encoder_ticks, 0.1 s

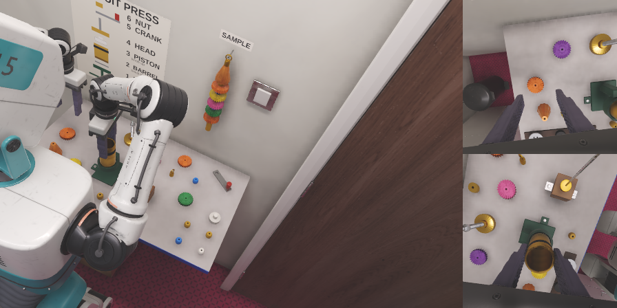R joints 138 0 -134 101 -37 53 144, 397 -14 147, 0 0 -100, -99 -12 0, 50. L joints 116 36 -116 96 111 -79 53, 481 184 148, 0 0 -100, 1 -100 0, 62. Torso joints 377. Base. Camera -226 -420 1091, 65 3 -76, 33 -91 24
3620,2050,520,3199,1631,2652,3690,50,3373,2456,724,3138,3305,1154,2656,62,377,0,0,2048

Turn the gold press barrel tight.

3618,2055,522,3201,1627,2648,3681,64,3373,2456,724,3138,3305,1154,2656,62,377,0,0,2048
